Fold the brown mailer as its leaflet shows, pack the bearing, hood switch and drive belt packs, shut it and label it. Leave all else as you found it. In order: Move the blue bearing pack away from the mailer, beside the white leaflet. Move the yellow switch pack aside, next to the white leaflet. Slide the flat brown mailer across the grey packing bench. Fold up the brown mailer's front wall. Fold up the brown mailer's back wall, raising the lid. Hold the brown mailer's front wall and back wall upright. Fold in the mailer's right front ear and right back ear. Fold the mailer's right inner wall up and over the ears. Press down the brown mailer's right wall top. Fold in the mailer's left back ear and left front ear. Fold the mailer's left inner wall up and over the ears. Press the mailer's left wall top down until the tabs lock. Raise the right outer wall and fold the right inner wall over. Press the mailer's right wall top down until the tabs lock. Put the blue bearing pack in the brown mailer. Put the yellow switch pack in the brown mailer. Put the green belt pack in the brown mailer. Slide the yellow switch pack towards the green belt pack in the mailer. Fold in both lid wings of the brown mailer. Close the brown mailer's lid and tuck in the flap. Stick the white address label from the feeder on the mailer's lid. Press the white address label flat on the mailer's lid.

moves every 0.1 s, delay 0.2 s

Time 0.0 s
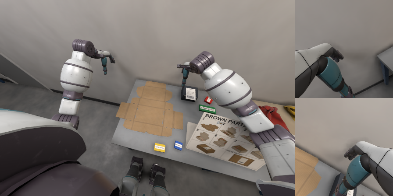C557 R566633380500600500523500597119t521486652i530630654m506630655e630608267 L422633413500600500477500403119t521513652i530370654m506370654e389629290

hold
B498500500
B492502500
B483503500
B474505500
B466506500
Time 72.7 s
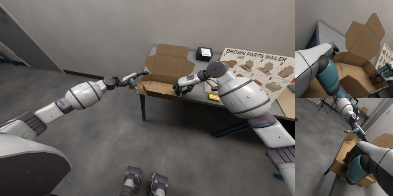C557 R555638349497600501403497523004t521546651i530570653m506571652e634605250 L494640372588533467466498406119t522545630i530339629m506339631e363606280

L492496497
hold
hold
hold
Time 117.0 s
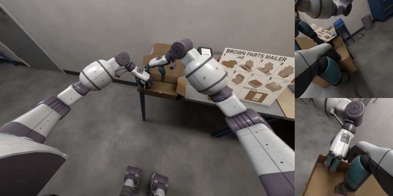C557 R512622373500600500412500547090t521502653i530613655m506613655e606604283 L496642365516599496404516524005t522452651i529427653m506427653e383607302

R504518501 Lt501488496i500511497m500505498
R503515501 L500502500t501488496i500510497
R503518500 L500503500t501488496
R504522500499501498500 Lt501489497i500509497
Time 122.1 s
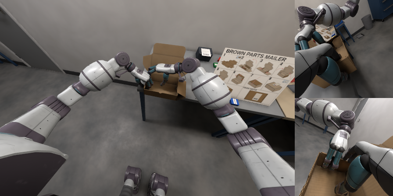C557 R514630373467594508417467546091t521502653i530613655m506614655e609617267 L496643365516599496404516524004t522452651i530428654m505428653e383607302

hold
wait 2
R501501500
R503502500
R503504500 Lt505484495m501509496
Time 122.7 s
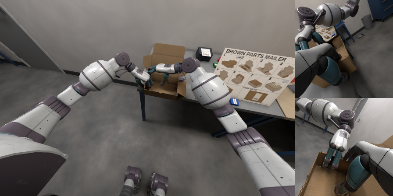C557 R514631373467594508417467546091t521502653i530613655m506614655e609617267 L496643365516599496404516524004t522452651i530428654m505428653e383608302

R501506500
R501507501
R502508501
R502510501
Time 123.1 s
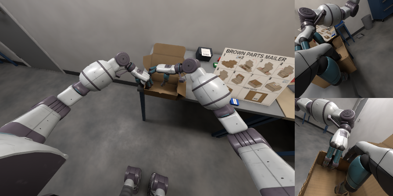C557 R514631373467594508417467546091t521502653i530613655m506614655e609617266 L496643366516599496404516524004t522452651i530428654m506428653e383608302

R502511501
hold
Ri499494501
Ri499492501
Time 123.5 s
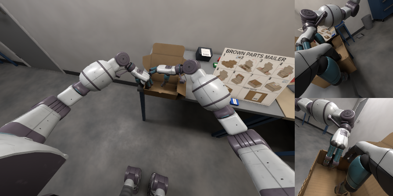C557 R515633373465593509418465545093t521502653i531618654m506614655e609618265 L496643366516599496404516524004t522452651i530428654m506428653e383608303

R500508502i499491501
Ri498490501
Ri498489501
R500509502i498489501 Lt506483494
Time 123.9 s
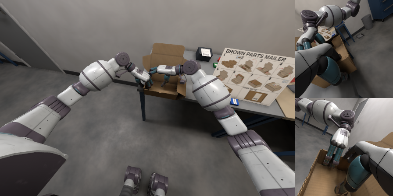C557 R515633373465593509418464545094t521502653i531618654m506614655e609618265 L496643366516599496404516524004t522452651i530428654m506428653e383608303

R501512502i498488501
R502516502
R503519502i498487502
R504521502i498485502
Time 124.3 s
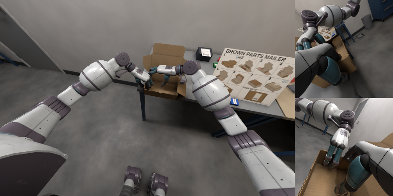C557 R515633374464593510418464545093t521502653i530617654m506614655e609618265 L496643366516599496404516524004t522452651i530428654m506428653e383608303

R504522502i498483502
R503523502i497479502
R502524502i497476502
R501523502i497473502
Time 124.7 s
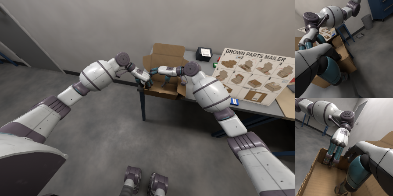C557 R516634374462592511419461544096t521502653i531623654m506614655e609620263 L496643366516599497404516524004t522452651i530428654m506428653e383608303

Ri496470502
R500522503i496467502
Ri496465501
Ri496463501
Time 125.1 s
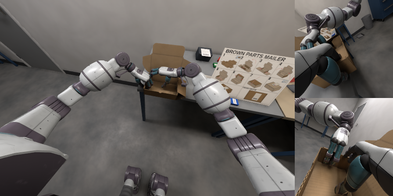C557 R517635374460591512420459543097t521502653i532625653m506614655e609621262 L496643366516599497404516524004t522452651i530428654m506428653e383608303

Ri496461500
R501522502i496460500
R501521502t501502500i497478502m500498500
R499514502t501505500i498490502m500495500
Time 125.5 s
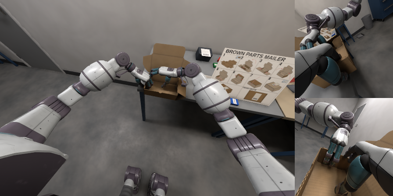C557 R516635374459591512420458543096t521502653i531623653m506614655e609621262 L496643366516599497404516524004t522452651i530428654m506428653e383608303

R496504502t500509500i499493502m500492500
R493493502t500510500i499493502m500490500
R495482501497501493500t500511500i499495501m500489500
R508469495502499496500t500510500m500489500
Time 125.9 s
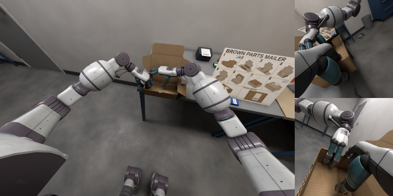C557 R516634373462592510419462544085t521509653i531621654m506607655e609620263 L496643366516599496404516524004t522452651i530428654m506428653e383608302

R523459487506497499500t500510500m500494500
R537466480507496503500t500507500m500495500
R546476477507496507500t500498500i500497500m500498499
R554487474506495510500t500505499i500490501m500495499 Lt506484494m500510495
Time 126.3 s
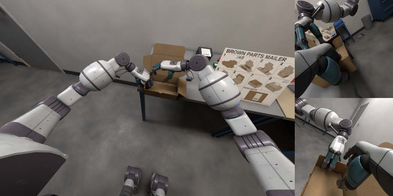C557 R521620370465593514417462540066t521521653i530618654m506596655e614615263 L496643365516599496404517525004t522452651i530428654m506428653e383608302

R558495472506493513500t500499500i500496500m500497500
R558504472505493515500t500502500i500496500
R555510475504493515500t500501501i500496500
R550518480504492515500i500492500
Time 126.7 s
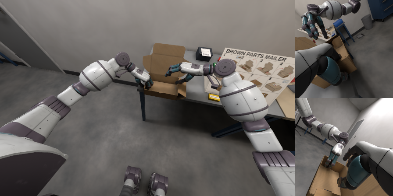C557 R543614358450584520421446529058t521523653i530612655m506592654e626615246 L496643365516599496404517525003t523452651i530428654m505428653e383608302

R543524484504492515500t500501500i500490500
R533531488504494515500i500489500
R522534493503496515500i500489500e483517491
R508532498502498512500t500504500i500498500m500499500
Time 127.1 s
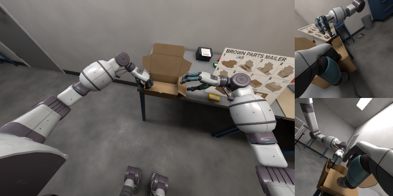C557 R563621350431569519433428517052t522524653i530602655m506591655e625621232 L496643365516599496404516524003t523452651i530428654m505428653e383608302

R496526501501499508500t501513498i500496499m500496499
R488519503501500504500t500499500i500497500m500501500
R486514504i500496500
R485505504499500496500t499492501
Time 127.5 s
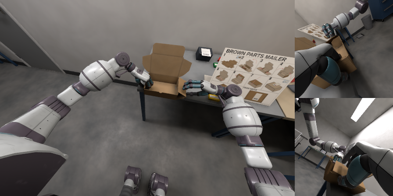C557 R564632349420557519445418513040t522531653i530595654m506589654e618628230 L496643365516599496404516525003t523452651i530428654m505428653e383607302

R486498504497500490500t500497500
R485494505496500483500
R483494505494500478500e526476510
R481495505493500474500
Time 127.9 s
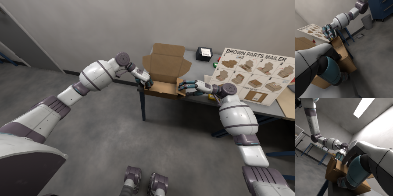C557 R559633350424562518440422514048t521524653i530592655m506592654e617628231 L496643365516599496404516525003t523452651i530428654m505428653e383608302

R481497505494500473500t500501500m500499500
R480502505494500474500m500501501
R481505505493501475500t500506500i500497500m500499501
R484507505494501477500t500507499i500496499m500498500
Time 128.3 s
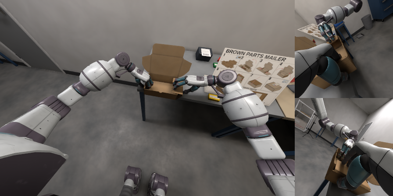C557 R552631352455589511414454519050t521522653i530592655m506593653e627617239 L496643366516599496404516524003t523452651i530428654m505428653e383608303

R487510505495500479500
R488515504495500482500i500497500
R489517504495500485500t501509499
R492519503496500489500t501511499i500498501m500500501
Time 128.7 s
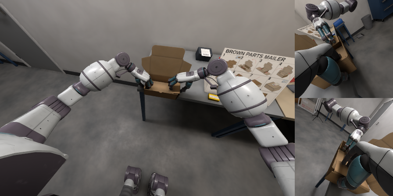C557 R547631354484599505404483522048t521522653i530590653m506591653e630609251 L496643366516599496404516524003t523452651i530428654m505428652e383608303

R495522502
R497522502498500495500
hold
R498522501t500514499
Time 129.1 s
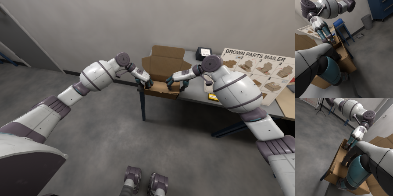C557 R545631354492600502403492523050t521517654i530585652m506590653e628606258 L496643366516599496404516524003t523452651i530428654m505428652e383608303

hold
R499521501499499497500t501515498
R502517502501498505500
R505513503503497513500
R507506502505498518500
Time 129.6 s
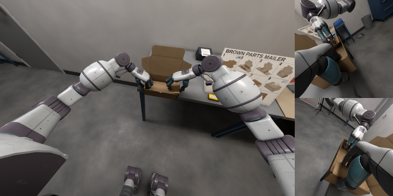C557 R545631354492600502403492523050t521517654i530584652m506590653e628606258 L496643366516599496404516524003t523452651i530428654m505428652e383608303

R506499502505500520500t500508499i499500500
R505494501505500518500 Lt505484495i499515494
R503496500504500515500t499502500m500501500
R502500500502500509500t499501500i500501500
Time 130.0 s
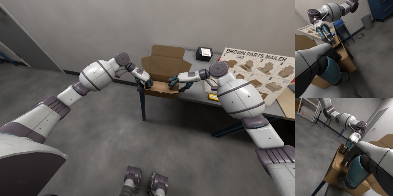C557 R547631354467594507408466519043t522526653i530588654m506591654e628612248 L496643365516599496404516525003t523452651i530428654m505429652e383607302

Ri500502500
Rt500498501i500503501m500500501
hold
Ri500501500
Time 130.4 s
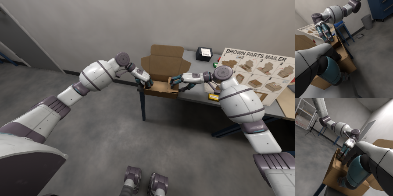C557 R548630354455589510413453518045t521525653i530589654m506592654e626616244 L496643365516599496404516525003t523453652i530428654m505429652e383608302

hold
R500501501t501502500 L500501501
hold
Rt501503499 Lt503483494i499514495m501508496
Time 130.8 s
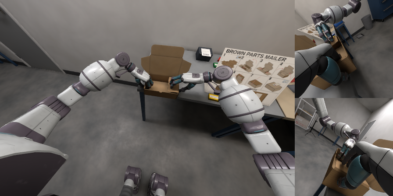C557 R548630354455588510413453518049t521522654i530591655m506592655e626616244 L496643365516599496404516525003t523453652i530428654m505429652e383608302

hold
hold
L500504501
R499501501t500502500 L500507502500499500500
